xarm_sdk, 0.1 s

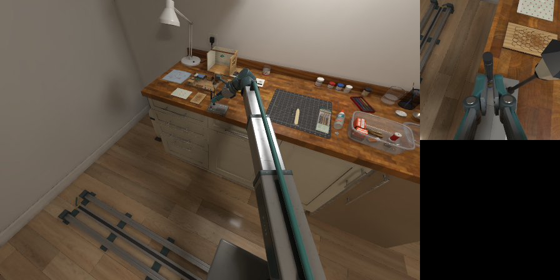R 774 525 77, -11 71 -70, 96 26 11, 6. Camera 25 203 665, 59 27 -76, 42 -91 0
arm.set_servo_cartesian([774.1, 525.5, 77.4, 171.2, -45.3, 111.4])
arm.set_gripper_position(57)

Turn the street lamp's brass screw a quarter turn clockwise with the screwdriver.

arm.set_servo_cartesian([771.5, 526.5, 77.9, 173.3, -45.0, 97.4])
arm.set_gripper_position(0)
